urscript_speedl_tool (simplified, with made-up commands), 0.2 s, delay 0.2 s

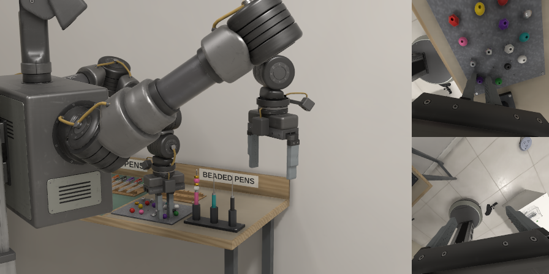R 140 362 1344, 0 100 0, 59 0 -81, 110. L -125 621 1791, 0 100 0, 89 0 46, 20. Camera 640, 0 21 98, 100 1 0

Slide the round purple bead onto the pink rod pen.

right: speedl(in_tool([0.000, 0.000, 0.000, 0.00, 0.00, 0.00]), a=5)
right: rq_move(0)
left: speedl(in_tool([0.000, 0.002, 0.001, 0.00, 0.00, 0.00]), a=5)
left: rq_move(229)
